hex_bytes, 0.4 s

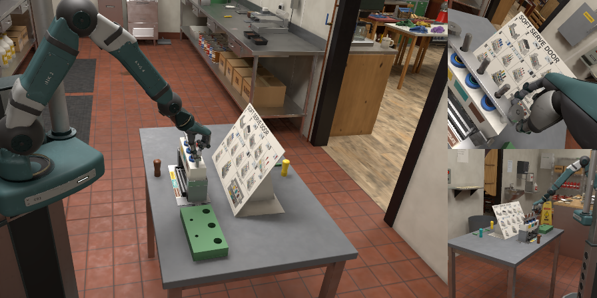R -42 660 1149, 0 100 0, 87 0 49, 7, tips 0 29 124, 31 60 125, 6 44 70. Base. Camera 1714, 4 49 87, 100 -7 0

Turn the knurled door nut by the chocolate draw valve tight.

800800800800800800FFF8748317FC7CC7BF7ED800800800800800800
